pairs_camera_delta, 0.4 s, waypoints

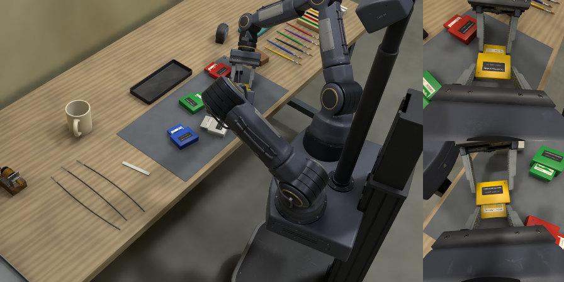R 109 -211 2025, -15 99 3, -99 -15 7, 56. L 99 -165 1979, 8 -9 99, 98 16 -7, 78. Base. Camera 1340, 6 -69 -73

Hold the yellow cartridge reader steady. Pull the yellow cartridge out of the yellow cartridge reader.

R: position x=+7 y=-30 z=+27 rotation rx=+0.2 ry=+0.2 rz=+0.2 grip=-10 | L: position x=-1 y=+1 z=+0 rotation rx=-0.1 ry=-0.2 rz=-0.1 grip=-10 | base forward=+0 left=+0 turn_left=+0.0
